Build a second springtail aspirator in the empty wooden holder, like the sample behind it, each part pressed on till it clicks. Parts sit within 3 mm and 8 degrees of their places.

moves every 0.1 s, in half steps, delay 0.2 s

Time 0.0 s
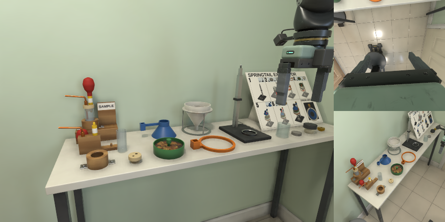C515 R581524362500600500594500533110e565434279

hold
B505500500
B519500500
B534500500
B543500501
B542500501
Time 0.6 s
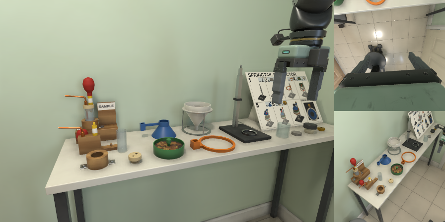C515 R580524367500600500594500533110e564434282

B532500500
B516500500
hold
hold
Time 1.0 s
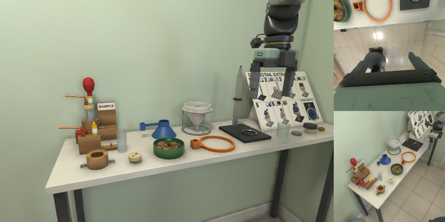C515 R574524383500600500594500533110e558434298

hold
hold
hold
R488504503
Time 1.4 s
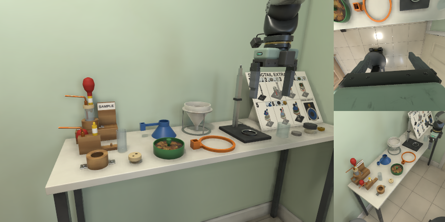C515 R574524382500600500594500533110e558434299

R470508506500500500460
R445516512502500500460
R423522515502500500461
R405526518502500502500
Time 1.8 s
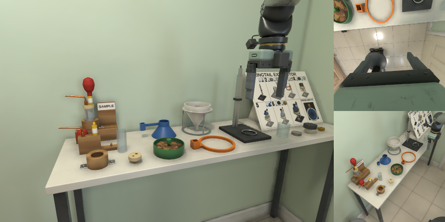C515 R569525383500600500594500533086e557434299

R397528521
R397528521502500502500
R397528521504500500500
R397530521504500500500
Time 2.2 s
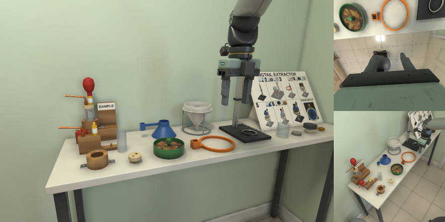C515 R551530387499600502594500533062e551435303

R395528521
R395528521502500502500
R395528521504500502500
R397530521504500502500
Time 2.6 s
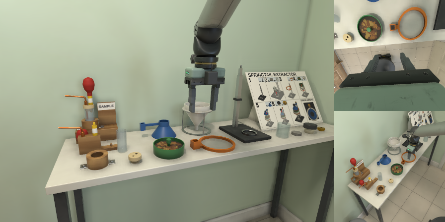C515 R525538392499600504594500533062e542439309

R397530521
R397528521502500502500
R397528521504500502500
R397528521
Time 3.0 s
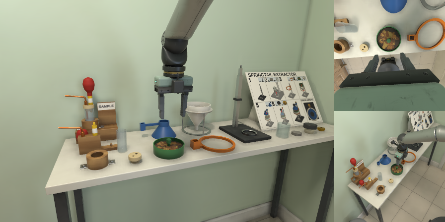C515 R501544397498600506594500533062e532445316

R397530521504500502500
R399530521
R403526519
R417524518502500502500
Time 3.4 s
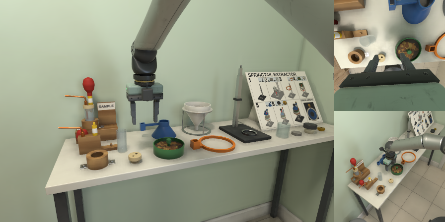C515 R479551401497600508594500533062e519454322

R435518514504500502500
R457512509
R474508504
R490504503
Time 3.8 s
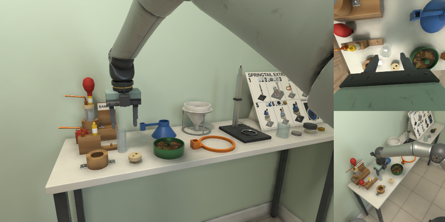C515 R461555405497600509594500533062e508465327

hold
hold
hold
hold
R500508500500498500500
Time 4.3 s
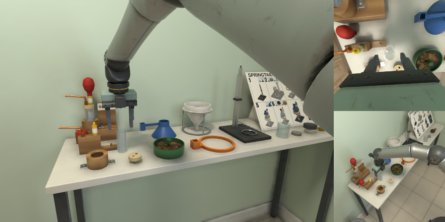C515 R459556405497599510594500533062e506467327

R502520500
R502534502e505514510
R500538504e503520512
R498532502
R498520502
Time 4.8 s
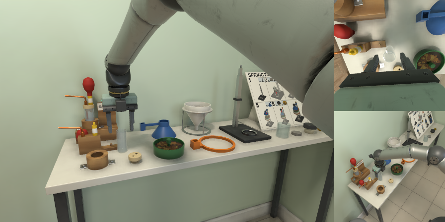C515 R460560405497599510594500534062e506469328

R500508502
hold
R500500498500500500462
hold
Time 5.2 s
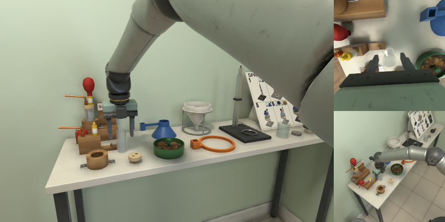C515 R459565406497599510594500534062e506472330

R500500500
hold
hold
hold
R498486498
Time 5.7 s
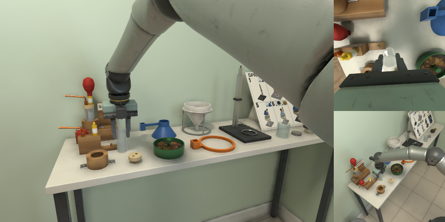C515 R459565406497599510594500534035e506471330

R495470492
R484456471
R470450448
R459454429
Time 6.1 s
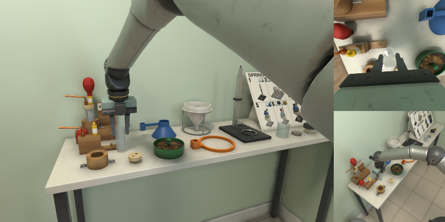C515 R459562405497599510594500534035e506469329

R457466421
R461484428
R468500442
R479512463
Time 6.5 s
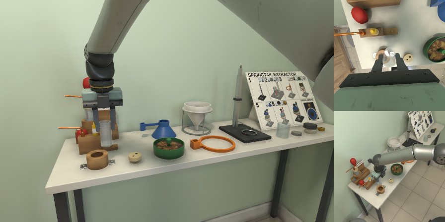C515 R450552388496599510594500534035e504457319

R489514483
R498510494
hold
R500500500
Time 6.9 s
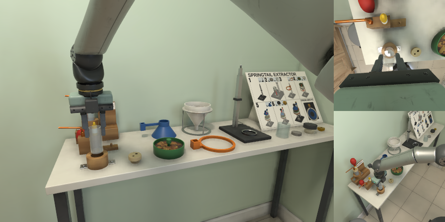C515 R446554382497599510594500534035e501454316

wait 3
R500506502
R498514502
R498522500
R500526500
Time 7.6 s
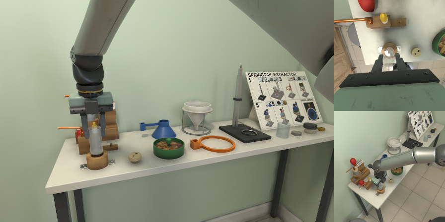C515 R446555382497599510594500534035e501455316

R500534500
R500542502500500500500
R500524500
R500514500
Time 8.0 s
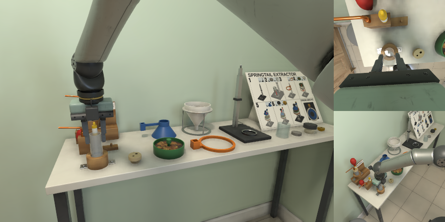C515 R446561382497599510594500534035e500457317

R500508500
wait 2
R500504500
R500502500500500500514
R500502500500500500511
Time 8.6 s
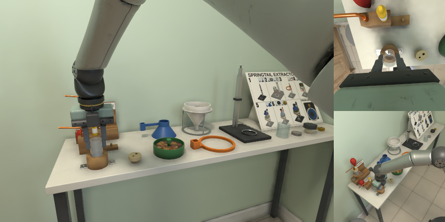C515 R446564382496599510594500534035e499459318

hold
hold
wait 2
R500488500
R500474498500500500520
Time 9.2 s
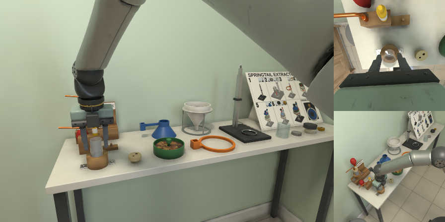C515 R446564382496599510594500534046e499459318

R502454496
R504438494
R510438495500494500500
R520450497498486500500
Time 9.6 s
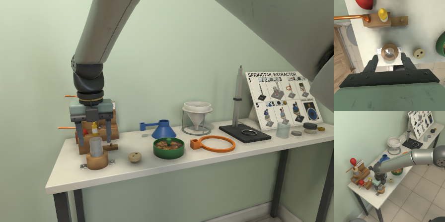C515 R446558381496599510594500534066e500456316

R536472504496472498500
R551496511494460496500
R559528514494452496500
R563552514494448496500
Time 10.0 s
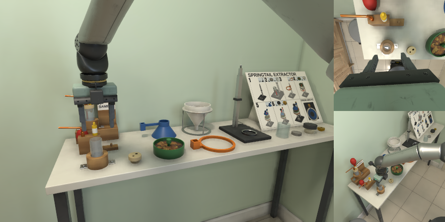C515 R451548381496600509589500545066e506450314

R563562514496450494500e541528539
R559560514496452494500
R551550511496458496500
R539538509498468496500
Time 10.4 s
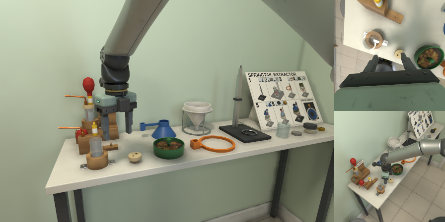C515 R464557384497600503566500575066e515454321

R526526506500480496500
R516516503500488498500
R508508501500494500500
hold
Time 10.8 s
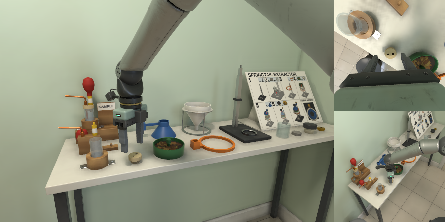C515 R473566386500600500545500589066e520458326

hold
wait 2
R500508500
R500520500
R500534500
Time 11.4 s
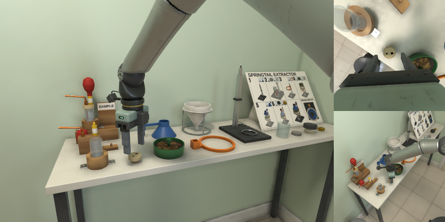C515 R474567386500600500543500590066e521459326

R500540500
R500532500
R500520500
R500508500
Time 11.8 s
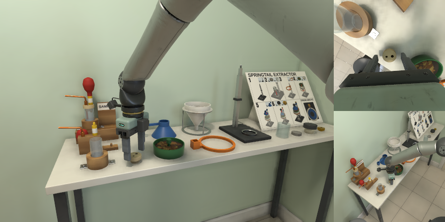C515 R474572386500600500543500590066e520462328

hold
R500500500500500498464
hold
hold
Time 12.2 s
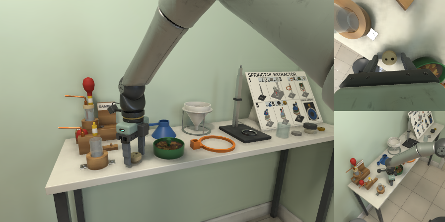C515 R474576386500600500543500590066e519463329

hold
hold
hold
R500486500
R498470500500502500500
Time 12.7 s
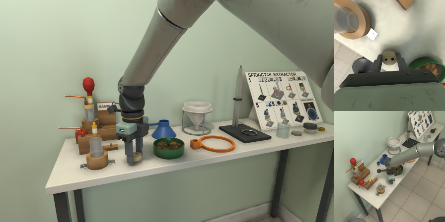C515 R474576386501600500543500590041e519464329

R488444497500510500500
R470424496500522500500
R447420490498542500500
R429428487498558500500
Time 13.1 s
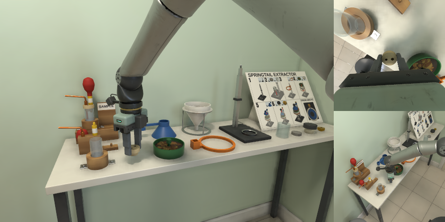C515 R472567386501600500548500588041e519460327

R421438487500562500500
R425452487500558500500
R435476488500552500500
R443502490500546500500
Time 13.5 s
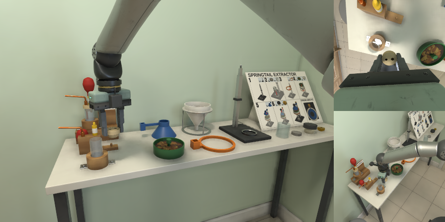C515 R457552383500600499580500560041e510455320

R464516494500530502500
R484518497500514502500
hold
R498504500
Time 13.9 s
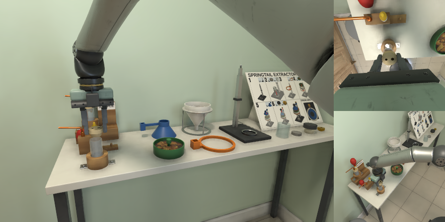C515 R447552381500600499594500535041e501458318

hold
R500500500
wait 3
R498502500500500498500
R498504500500502496500
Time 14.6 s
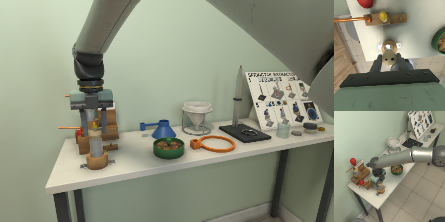C515 R446553381499600499594501534041e501458319

R498510500
R500514500
R502516500
R500516500
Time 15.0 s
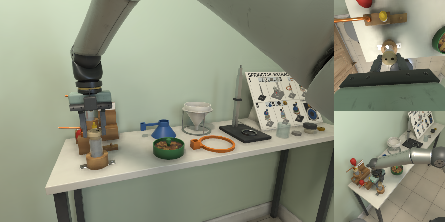C515 R446554381501600499594499533041e499460319

R500516500
R500514500
R500510500
hold
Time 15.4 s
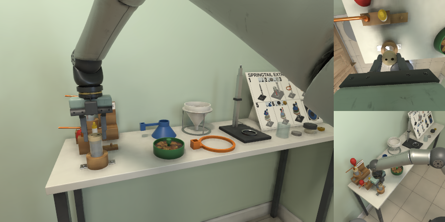C515 R446557381501600499594499533041e499461320

R500506500498500500500
hold
hold
R500504500
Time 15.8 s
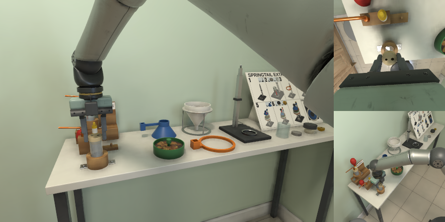C515 R446558381501600499594500533041e499461320

R500502500500500500514
R500500500500500500512
hold
hold
hold
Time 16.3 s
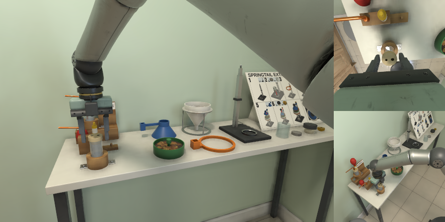C515 R446558381501600499594499533055e499461320

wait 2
R500490500
R500476500500498500500
R496454504502492502500
R491440513506482504500
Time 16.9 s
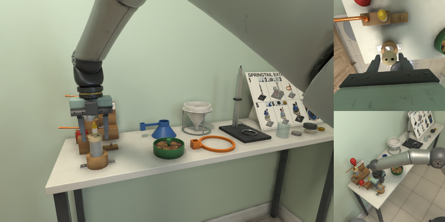C515 R446557381501600499594500533053e499461320

R484434525513464507500
R476434536519450511500
R473430540521440515500
R469432540519436517470
